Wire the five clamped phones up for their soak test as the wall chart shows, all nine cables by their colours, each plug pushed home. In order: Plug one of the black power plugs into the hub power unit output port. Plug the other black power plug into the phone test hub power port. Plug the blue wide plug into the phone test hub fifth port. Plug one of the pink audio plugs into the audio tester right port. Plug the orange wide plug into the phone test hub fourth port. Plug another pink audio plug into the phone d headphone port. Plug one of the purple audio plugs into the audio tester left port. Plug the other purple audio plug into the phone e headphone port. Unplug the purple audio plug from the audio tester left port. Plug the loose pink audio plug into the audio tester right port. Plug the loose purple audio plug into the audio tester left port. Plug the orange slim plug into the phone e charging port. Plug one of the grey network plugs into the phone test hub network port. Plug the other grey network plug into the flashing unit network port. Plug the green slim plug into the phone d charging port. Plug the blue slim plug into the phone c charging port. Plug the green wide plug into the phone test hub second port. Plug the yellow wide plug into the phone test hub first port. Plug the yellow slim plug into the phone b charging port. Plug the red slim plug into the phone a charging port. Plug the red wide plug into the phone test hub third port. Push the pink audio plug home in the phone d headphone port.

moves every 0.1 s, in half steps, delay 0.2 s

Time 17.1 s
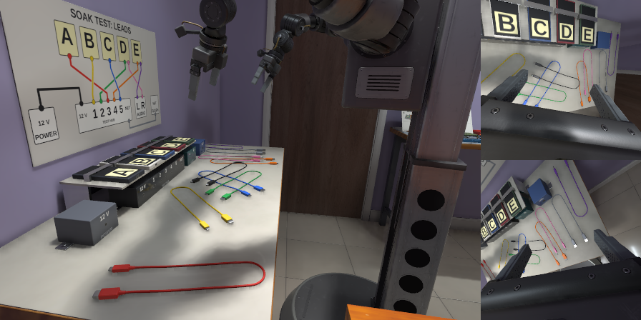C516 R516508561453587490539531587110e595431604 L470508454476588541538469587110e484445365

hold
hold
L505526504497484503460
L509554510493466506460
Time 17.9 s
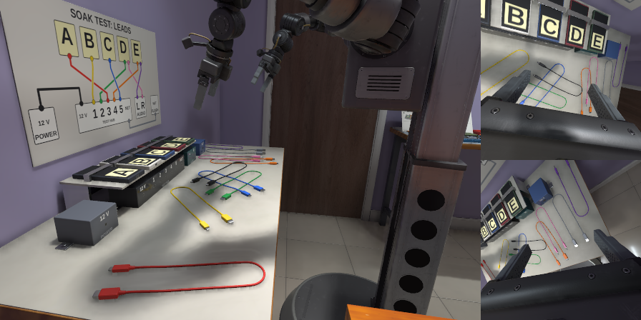C516 R516508559453588490538531587110e595430604 L471519455464588530517474595088e479442383

L516572509487442505460e516468691
L516570507488440503469e525492680
L518572508487440501500e532512665
L521574507485440500500e531534643
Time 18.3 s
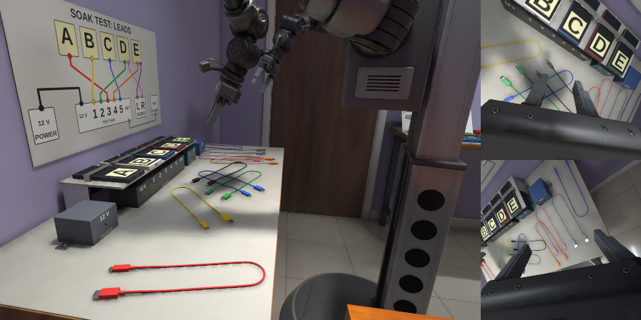C516 R516508560453588490538531587110e595431604 L474534458454588505479483596030e480436420

L521576507486442498500e524556613
L521578507486442496500e518574589
L515584500487442494500
L511584494489446495500
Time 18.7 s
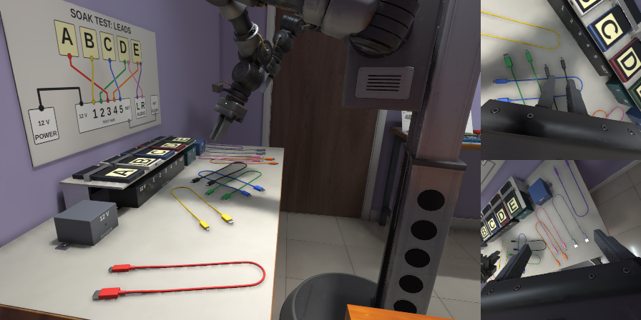C516 R516508560453588490538531587110e595431604 L478549459457588478442492581021e485446444

L502568486491462496500
L498546486496480498500
L496522489
hold
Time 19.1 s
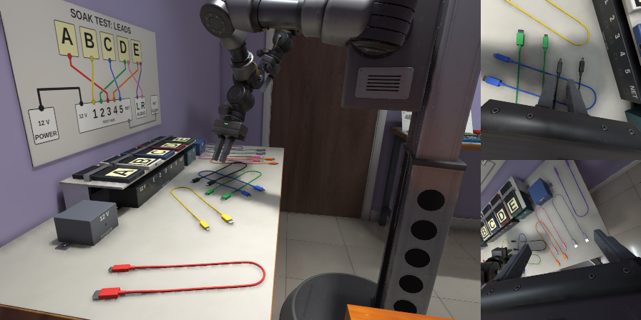C516 R516508560453588490538531587110e595431604 L480564458470586459419500559021e485460449

hold
hold
hold
hold
